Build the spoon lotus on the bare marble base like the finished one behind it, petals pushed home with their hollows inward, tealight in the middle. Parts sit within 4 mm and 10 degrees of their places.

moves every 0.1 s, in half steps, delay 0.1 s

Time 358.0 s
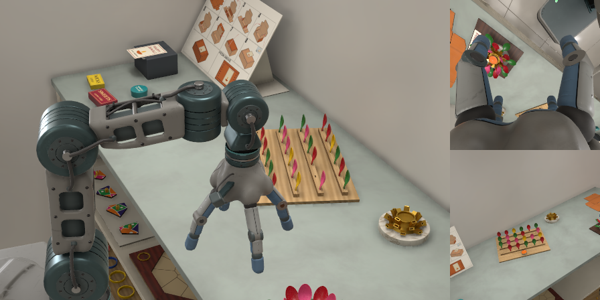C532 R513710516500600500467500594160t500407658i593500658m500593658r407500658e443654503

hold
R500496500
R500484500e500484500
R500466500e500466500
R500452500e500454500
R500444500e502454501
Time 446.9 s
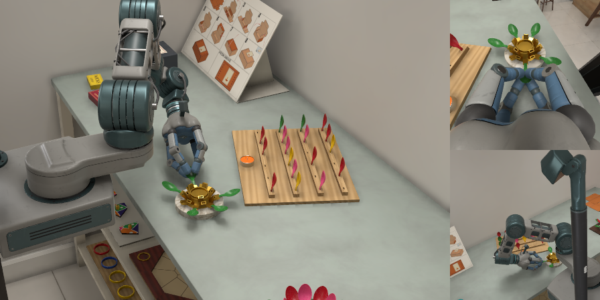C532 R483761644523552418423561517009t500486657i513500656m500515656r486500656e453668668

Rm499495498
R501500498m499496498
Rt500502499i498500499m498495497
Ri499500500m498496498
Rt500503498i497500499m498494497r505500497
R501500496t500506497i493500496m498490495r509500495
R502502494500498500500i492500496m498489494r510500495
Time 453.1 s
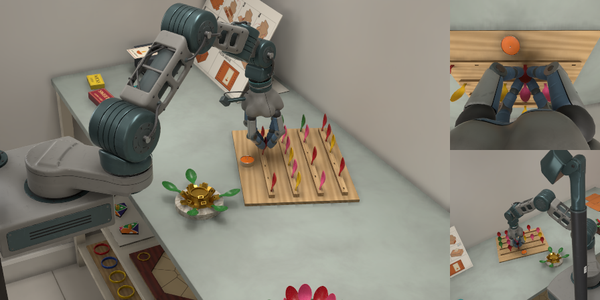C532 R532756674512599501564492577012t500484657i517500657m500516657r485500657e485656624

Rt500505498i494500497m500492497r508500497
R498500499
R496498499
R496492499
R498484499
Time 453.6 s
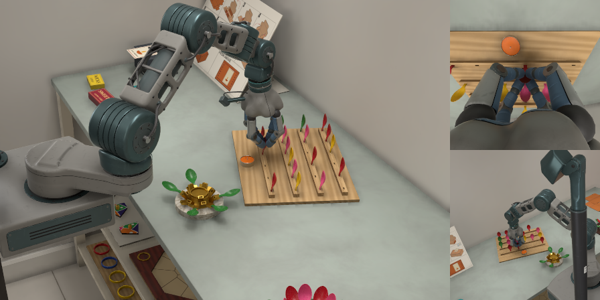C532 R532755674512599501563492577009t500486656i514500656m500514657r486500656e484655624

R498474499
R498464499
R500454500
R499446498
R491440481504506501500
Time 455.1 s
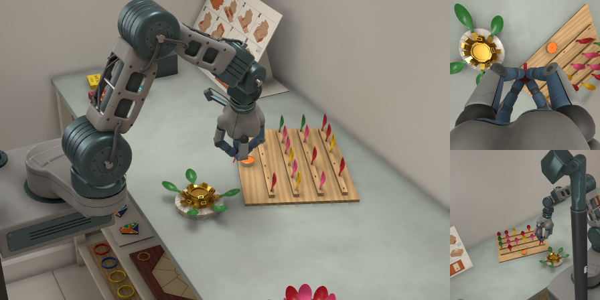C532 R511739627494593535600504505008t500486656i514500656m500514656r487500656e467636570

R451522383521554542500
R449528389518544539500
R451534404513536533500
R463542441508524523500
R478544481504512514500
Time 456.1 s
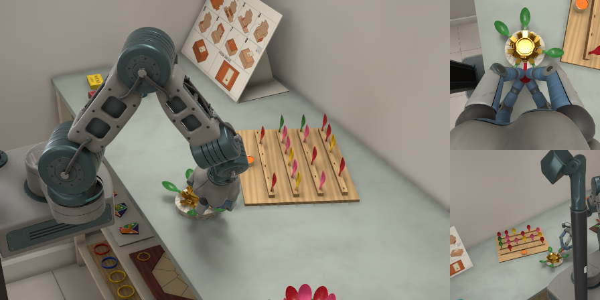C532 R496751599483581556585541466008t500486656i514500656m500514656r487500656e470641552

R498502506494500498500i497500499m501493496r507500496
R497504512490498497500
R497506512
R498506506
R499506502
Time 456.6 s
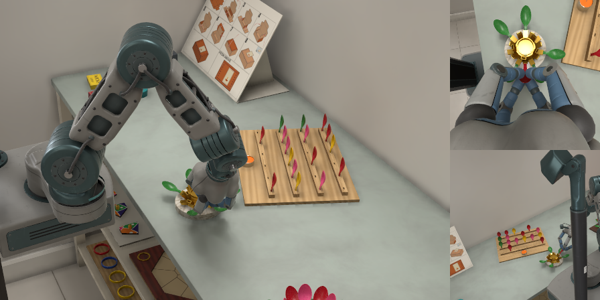C532 R496752601483584552585538465008t500486656i514500656m500513656r487500656e469640555

R499506504
R498506506
R499504504
R499504504
hold
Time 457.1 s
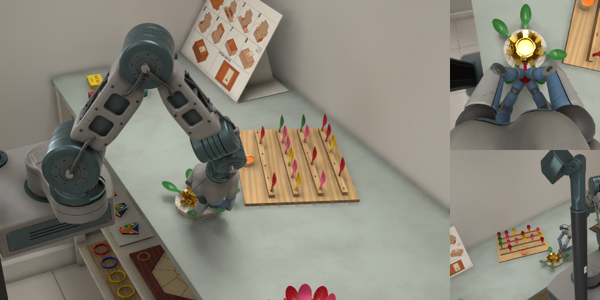C532 R496753601483584552585538465008t500487656i514500656m500513656r487500656e470641555

hold
hold
R499502504498502499500t500506498i491500496m501487494r512500494
R497502503498504499500t500511494i483500490m501480488r520500488
R496504505t500512493i481500488m500479487
R499506504r520500488
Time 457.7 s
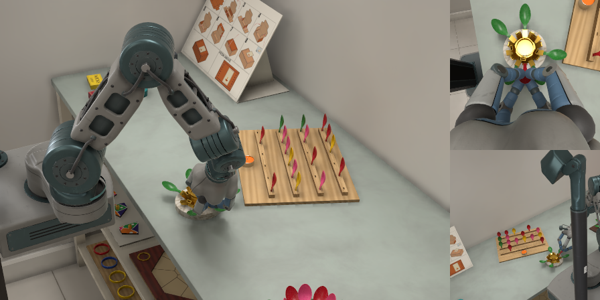C532 R495754602485584551585538463005t500488655i512500655m500512656r488500656e470641556

R498508506m500480488
R497512510i483500490r520500488
R497514512
R497514512500500500500
R497512510
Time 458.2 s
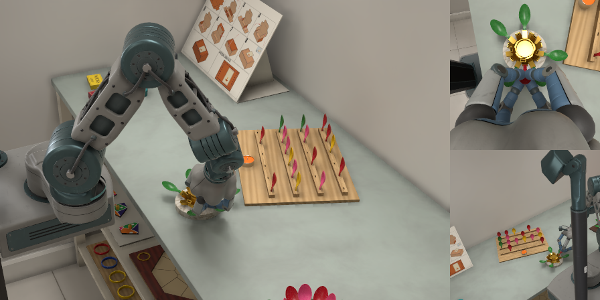C532 R495755603485584552585538463005t500489655i512500655m500512656r488500655e471641557

hold
hold
R500500500500500500500
hold
hold
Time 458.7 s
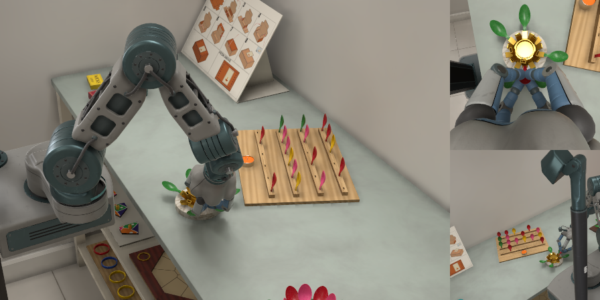C532 R495755603485584552585538464004t500489655i512500655m500512656r488500655e471641556

hold
R500500500
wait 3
Rt500510495i484500490m500481488
R499502502t500505498i492500496m500491495r510500495
R499506504t500499500i501500500m500501500r499500500
R499506504498500499500t500497500i503500500m500502500r498500500
Rm500502500r498500500
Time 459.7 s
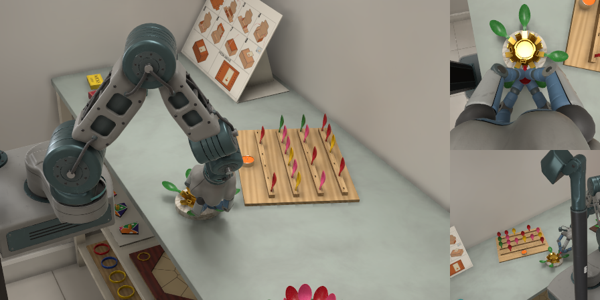C532 R495756603485584552585538463008t500488655i513500655m500514656r486500656e471641557

R499504504
hold
hold
R500498500m500499499r501500499
hold
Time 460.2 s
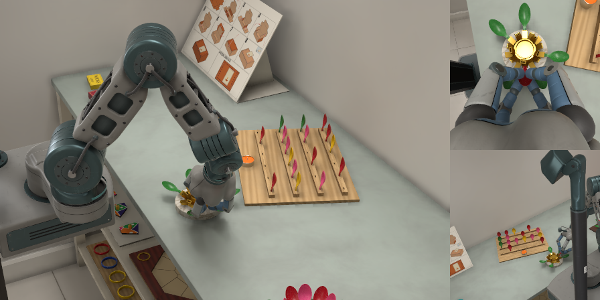C532 R495756604485584552585538463011t500486655i514500655m500516656r484500656e471641557

Rm500498499
R501496498r502500499
R502490494
R503482488
R505472483i501500500m500499499r501500499
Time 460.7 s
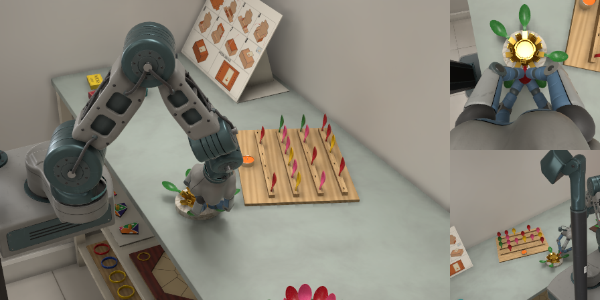C532 R495754603485584552585538463011t500485655i515500655m500515656r485500656e470640556

R513454483499494496500t500493501i507500502m500505500r495500500
R525436493497486489500m500507501r493500501
R546438520488468476500t500493502i506500502m500507502r492500502
R569456550480446461500m500505502
R580476569474428453500t500498501i502500501
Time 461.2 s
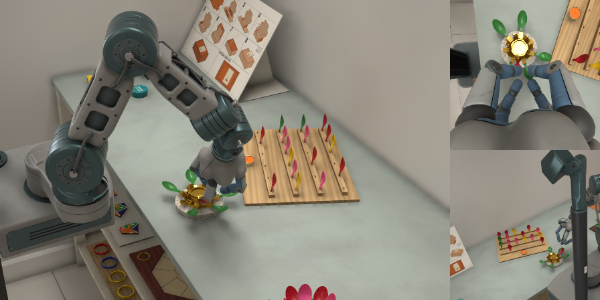C532 R505741604490590543596520481025t500478657i522500657m500522657r478500657e463635560

R579488571472422452500
R575494570469418455500
R573498570466416461500i501500500
R576504573464418466500
R580512574463422470500e547534593
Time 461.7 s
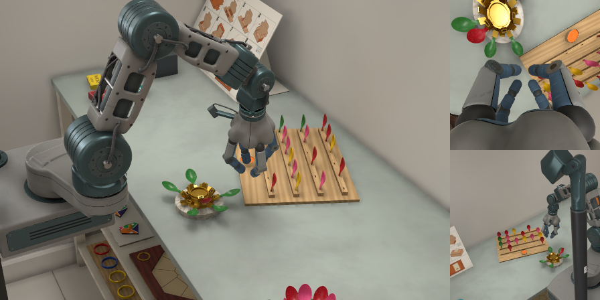C532 R525739622504599514585489551027t500477657i523500657m500523657r477500657e471637579

R567528562469438478500e545534586
R543542538481462488500e539532564
R523538515489482495500
R508520502
hold
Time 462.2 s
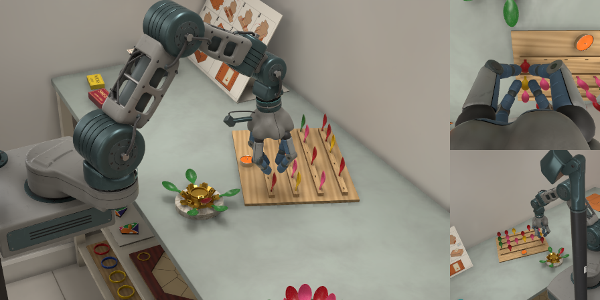C532 R535747630511599501563492577027t500477657i523500657m500523657r477500657e479643593

hold
R501502498
hold
hold
R500508500
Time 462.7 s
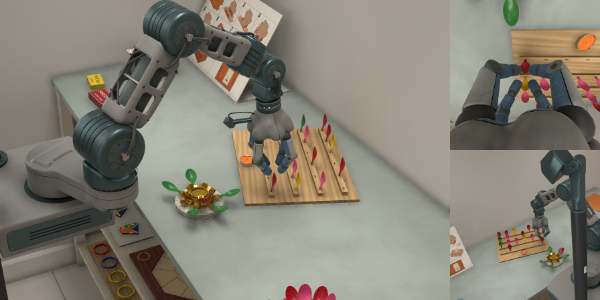C532 R535747630512599501563492577027t500477657i523500657m500523657r477500657e479643593

R502522501
R504534501502500499500
R504536499t500501500i499500500m500499500
R502528499t500504500i495500500m500495500r504500500
R502520501
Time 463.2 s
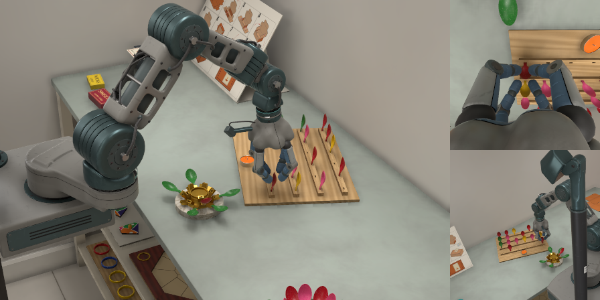C532 R536754630512599502563491577025t500478657i522500657m500522658r477500657e482646595

R502512501t500504500i495500500m500495500
Rt500505500i496500500m500496500r504500500
R500502500i497500500m500497500r504500500
Rt500501500i497500499m500497499r502500500
Rt500504498i492500497m500492496r507500497
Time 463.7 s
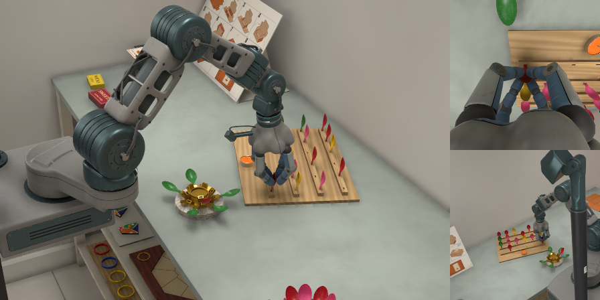C532 R536756630512599502563491577013t500484657i516500657m500516658r483500657e482647595

Rt500504498m500492496
Rt500502499i496500499m500495499r503500499
R498498499i497500499m500495499r502500499
R496494499t500501499m500495498r503500499
R496488499i496500498
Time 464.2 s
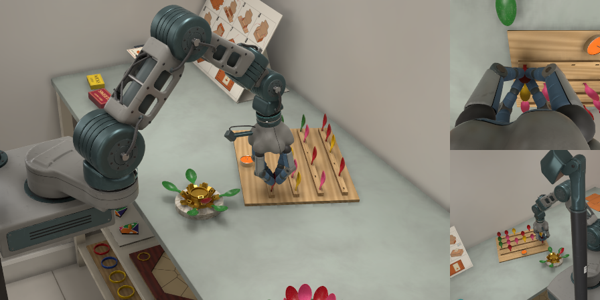C532 R536755630512599502563491577009t500485656i514500657m500514657r485500656e482646595

R496478499
R498468499
R500458500
R500450500
R492440491502506507500
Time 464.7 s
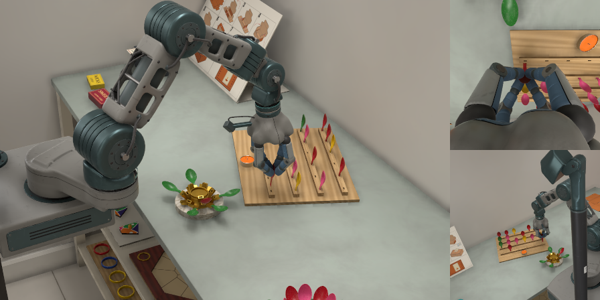C532 R535746630512599502563491577009t500486656i513500657m500514657r485500656e479643593

R476434476505512518500t500501500
R455458455511524541500i495500498m500494497r503500498
R436498435515538563500t500502500i495500497r504500498
R427532424514546579500t500503499i494500497m500493496r505500498
R422552425509546582500
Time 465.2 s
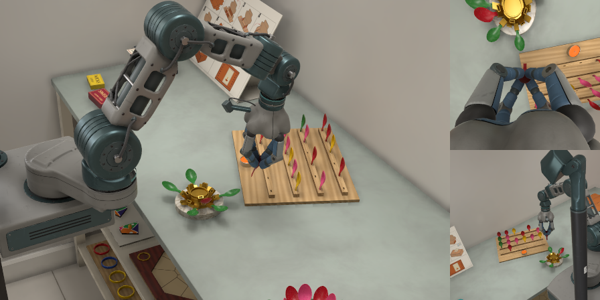C532 R522740618475596512580514558008t500486656i513500656m500513657r486500656e484643582

R432558448505536568500
R448558478504522543500
R468542497502510521500
R485520502t500501500i497500498m500495498r502500499
hold
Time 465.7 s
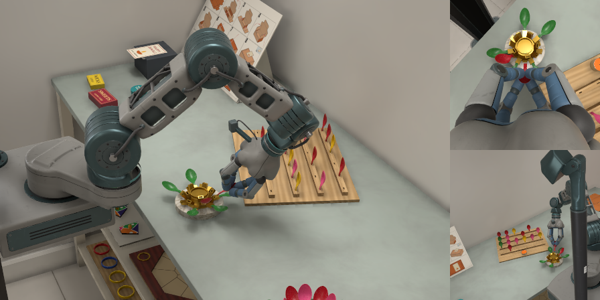C532 R510751612447582521580541544008t500486656i513500656m500513656r486500656e498652578

hold
Rt500501499
R496504501498496499500
R493506504497492497500
R492506506497494497500
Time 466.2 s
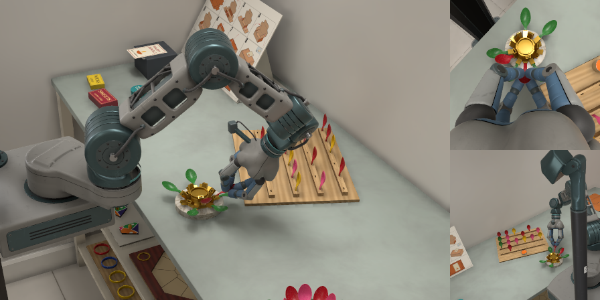C532 R509752612447582519579541546009t500486656i513500656m500514657r486500656e498652579

R495506503
R496506501
R498506501
R495506503
R495506503
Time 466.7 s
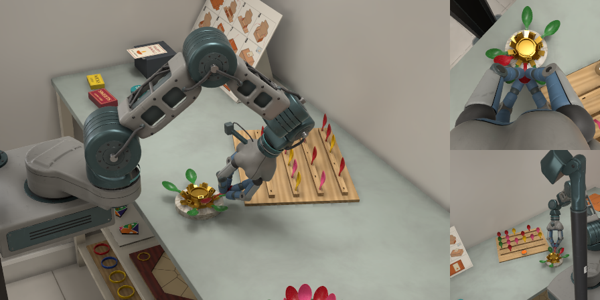C532 R508753613447583518579540546009t500486656i513500656m500514657r486500656e497652580

hold
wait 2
Rt500504498i491500496m500489494r509500495
Rt500509495i484500491m500482489r515500491
R498504501t500508496i486500493m500484491r513500493
R496506501i487500493m500485492e499506498
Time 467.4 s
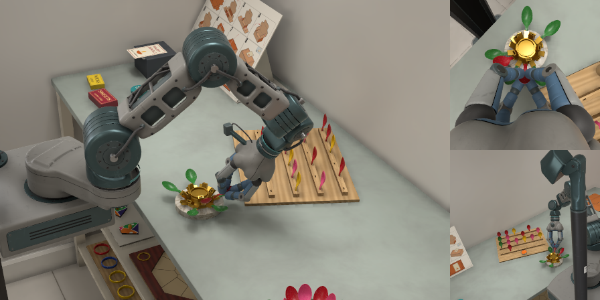C532 R508754613447583518579540546006t500488655i512500655m500512656r487500655e497652580

R493506502t500507496i486500492m500485491r513500492e495508494
R493508502t500509495i484500491m500482490r516500491e498504499
R491510503t500510494i482500489m500480488r518500489
R493510504t500511494i481500488m500479487r518500489
R493508502
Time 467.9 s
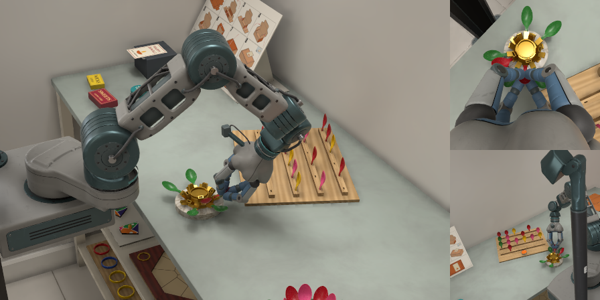C532 R506755614447583518579540546005t500488655i511500655m500512656r487500655e497653580

hold
hold
R500500500
hold
hold
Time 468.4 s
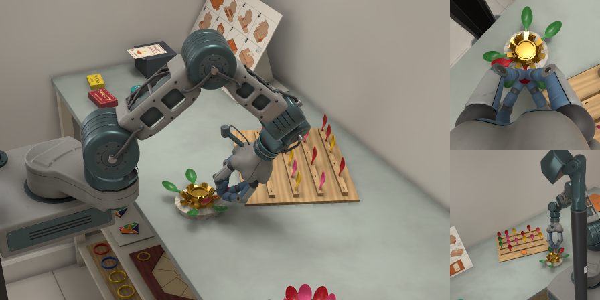C532 R506755614447583518579541546004t500489655i511500655m500512656r488500655e497653580

hold
R500500500500500500500
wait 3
Rt500510495i482500489m500481489r517500490
R500502500t500505498i491500495m500490495r508500496
R498506501499500498500t500499500i501500500m500501500r499500500
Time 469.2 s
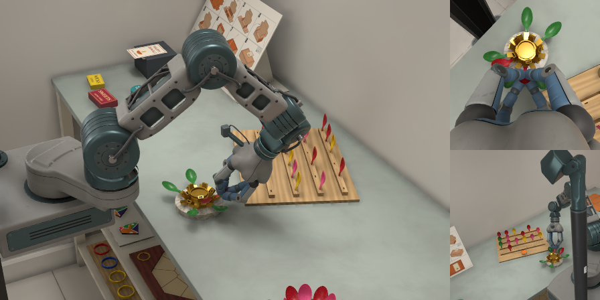C532 R506755614447583518579541546004t500489655i511500655m500512656r488500655e497653580

Rt500497500i503500500m500502500r498500500
Rm500502500r498500500
R498504501
hold
R500500500m500499499r501500499
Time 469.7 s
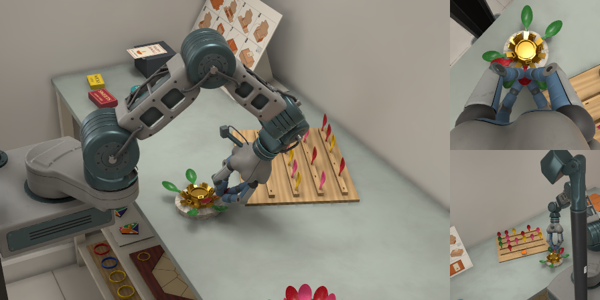C532 R506756614448583518579540546011t500486655i513500655m500516656r484500656e496653580

hold
R500498500
hold
R502496499m500498499
R507492498r502500499
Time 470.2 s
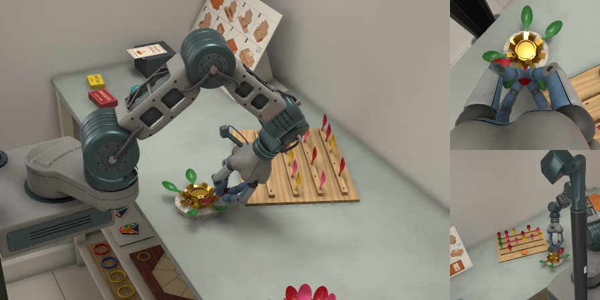C532 R506756614448583517579540546011t500486655i514500655m500516656r484500655e496653580

R514482496
R518472495
R519456493499502498500m500498499
R516440494497502495500t500499501i502500501m500502501r500500501
R512448495t500497501i503500501m500504501r497500502
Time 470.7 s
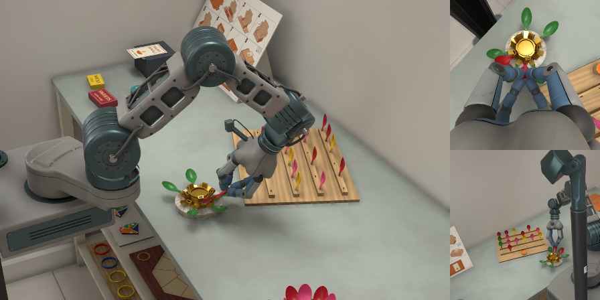C532 R510748613449584517580539545010t500485655i514500655m500514655r486500654e494649578

R505474497t500496502i504500502m500504502r496500503
Rm500503502r496500502
Rt500498501i503500501m500502501
hold
Rt500498501i503500501m500502501r498500501
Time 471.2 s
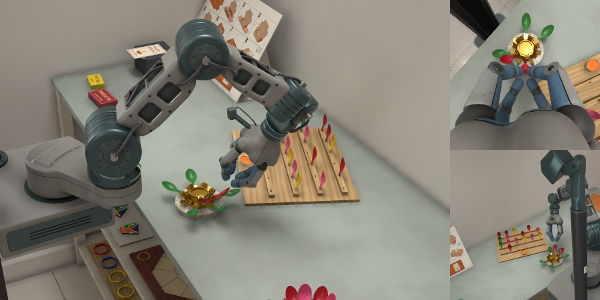C532 R511743612450585517580539545018t500481657i519500657m500519657r481500657e493648578

Rt500487504i517500506m500513504r483500506
Rt500462507i549500507m500538507r456500507
Rt500447504i585500492m500560503r415500492
Rt500445498i585500479m500561497r413500478
Rt500459493i561500475m500544493r436500475
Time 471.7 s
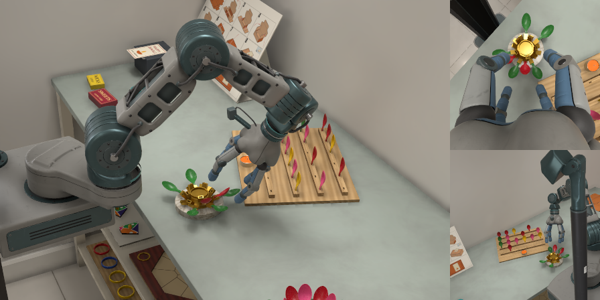C532 R511743612450585517580539545123t500429663i592500658m500571664r409500659e494648578

hold
Ri512500490r487500490
Ri506500495
R502494501t500507500m500494500r497500497
R504476499501500498500t500512500m500488500
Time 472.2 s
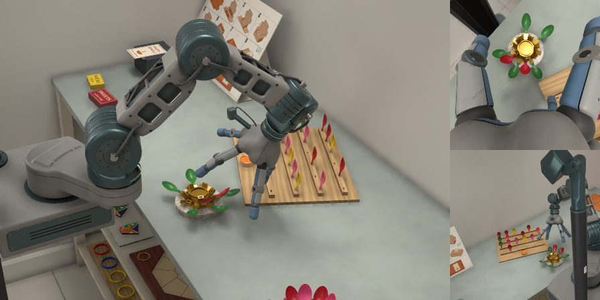C532 R511743612450585517580539545160t500408658i624500639m500592658r377500639e494648578

R507452498498502493500t500511500
R496426499495506482500t500510499m500490499
R475422507490508470500t500511499m500490499
R436460521487512461500t500511500m500489500
R406510528486514454500t500512500m500488500
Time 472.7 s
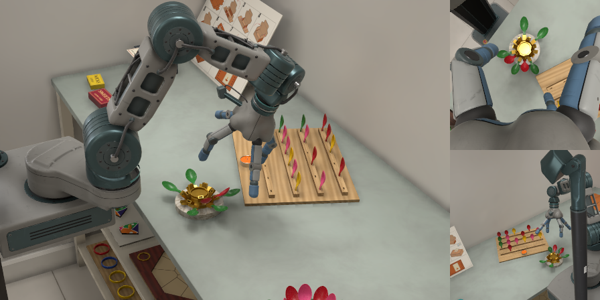C532 R506729614469594514589524538128t500427657i624500638m500575657r376500638e472635576

R403546525488514457500t500513500m500488500
R420560518490510462500t500512500m500489500
R455560510493506475500t500512500m500489500
R482550503496502486500t500512500m500488500
R496528501t500505500m500488500
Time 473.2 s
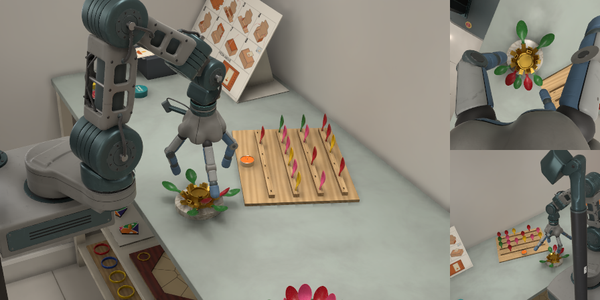C532 R491742618498600508596500529093t500446657i624500638m500558658r376500638e454630574

R498510499500500500500t500504500m500495500
Rt500502500m500495500
Rt500504499m500496499r501500500
Rt500501500m500499500r500500499
R500510500t500504500i499500501m500494499r501500501
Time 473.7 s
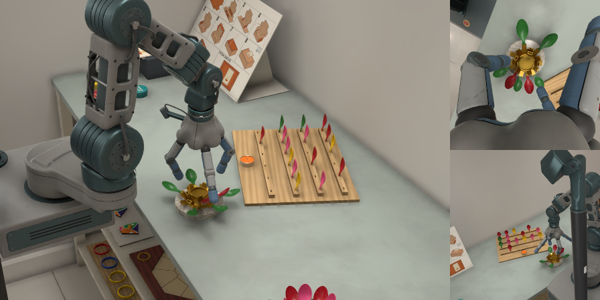C532 R490744617498600508596500529080t500451657i624500638m500550657r377500638e455630574

R502528501t500499500i499500500m500499500r499500500
R502542501t500499500i500500499
R500548500i501500499m500502500e525516520
R498546499e522518517
R498542499
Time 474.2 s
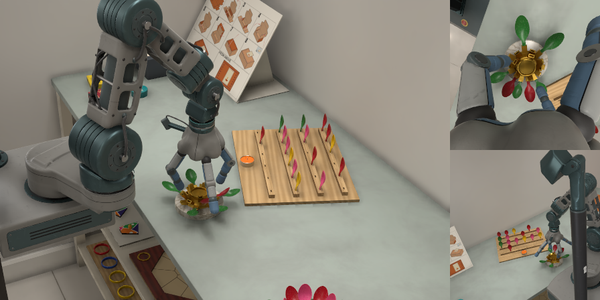C532 R490754617497600508596500529079t500451657i624500637m500549657r376500638e460633580

R501532502
R500524500t500501500m500499500
R499512498t500505500m500495500
R500504500
Rt500505500
